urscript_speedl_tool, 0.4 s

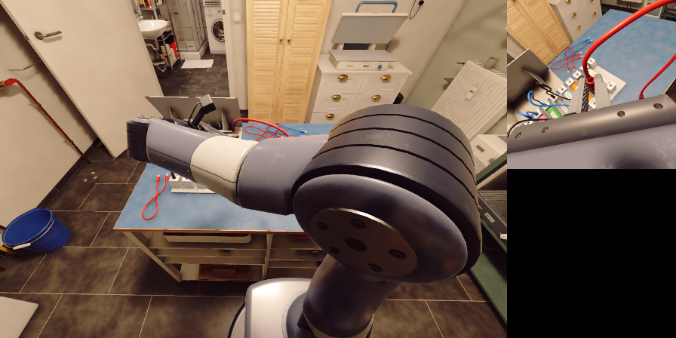R -59 327 419, 53 50 68, 79 0 -62, 12. Base. Camera 692, 0 74 68, 100 0 0

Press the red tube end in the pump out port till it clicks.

speedl(in_tool([0.000, 0.000, 0.000, 0.00, 0.00, 0.00]), a=5)
rq_move(255)
set_base([0.000, 0.000, 0.000])
